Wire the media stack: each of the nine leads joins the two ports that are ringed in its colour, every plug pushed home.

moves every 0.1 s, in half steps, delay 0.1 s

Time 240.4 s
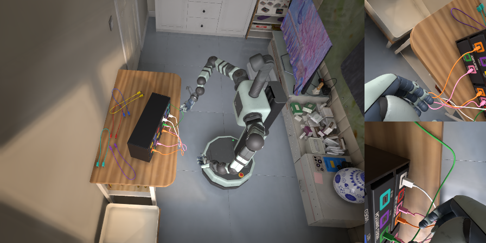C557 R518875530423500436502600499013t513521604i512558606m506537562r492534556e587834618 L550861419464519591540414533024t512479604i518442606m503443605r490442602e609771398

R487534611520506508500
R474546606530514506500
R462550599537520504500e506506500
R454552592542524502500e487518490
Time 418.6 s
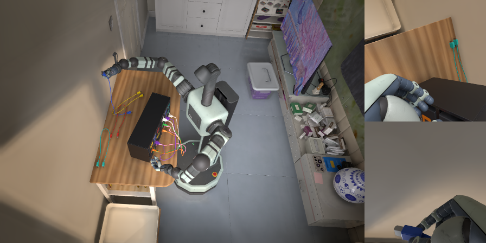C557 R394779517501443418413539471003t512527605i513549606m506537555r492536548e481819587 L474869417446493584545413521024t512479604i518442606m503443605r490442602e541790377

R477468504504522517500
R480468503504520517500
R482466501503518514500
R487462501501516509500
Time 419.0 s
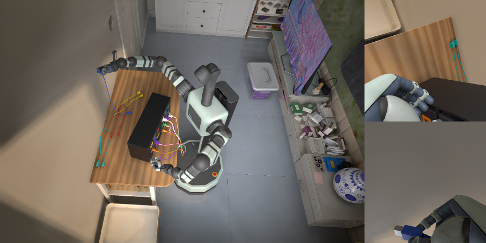C557 R389774518495445417406530485003t512527605i513549606m506537555r492536548e479816586 L474869417446493584545413521024t512479604i518442606m503443605r490442602e541790377

R491460501501512507500
R496460500500508506500
R498458499
R500462500
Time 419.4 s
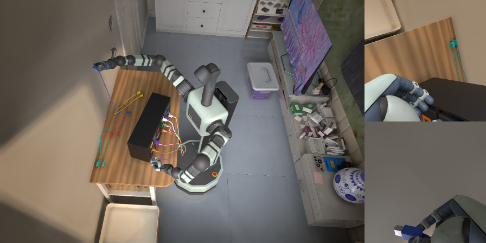C557 R386766519491445417403525494003t512527605i513549606m506537555r492536548e477812584 L474869417446493584545413521024t512479604i518442606m503443605r490442602e541790377

R502468501
R504476500
R504482500
hold
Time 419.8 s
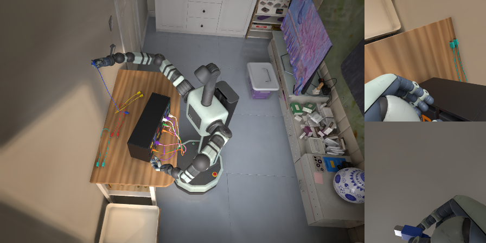C557 R385760519491445417403524494003t512527605i513549606m506537555r492536548e476808582 L474869417446493584545413521024t512479604i518442606m503443605r490442602e541790377

hold
hold
hold
hold
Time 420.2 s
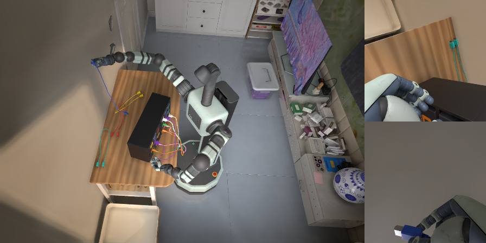C557 R385758519491445417403524494003t512527605i513549606m506537555r492536548e476808582 L474869417446493584545413521024t512479604i518442606m503443605r490442602e541790377

hold
hold
hold
hold
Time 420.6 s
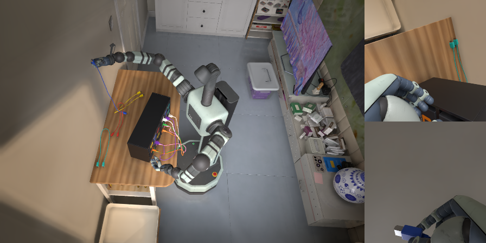C557 R385759519491445417403524494003t512527605i513549606m506537555r492536548e476808582 L474869417446493584545413521024t512479604i518442606m503443605r490442602e541790377

hold
hold
hold
hold
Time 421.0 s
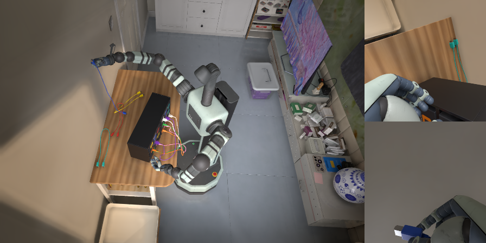C557 R385759519491445417403524494003t512527605i513549606m506537555r492536548e476808582 L474869417446493584545413521024t512479604i518442606m503443605r490442602e541790377

R505494498
R505488498
R505482498
R503476499
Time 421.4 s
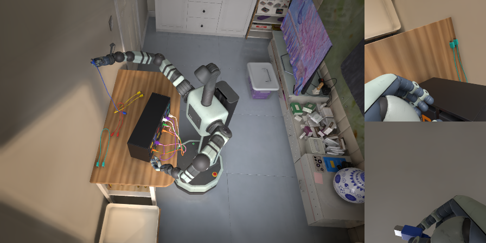C557 R385757519491445417403524494003t512527605i513549606m506537555r492536548e476807582 L474869417446493584545413521024t512479604i518442606m503443605r490442602e541790377

R503470499
R503466497
R506464496
R505464498502502501500
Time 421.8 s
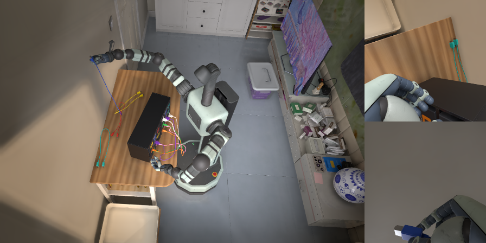C557 R385751518491445417403524494003t512527605i513549606m506537555r492536548e475804581 L474869417446493584545413521024t512479604i518442606m503443605r490442602e541790377

R506466496
R505466498500502500500
R505470498
R505474498
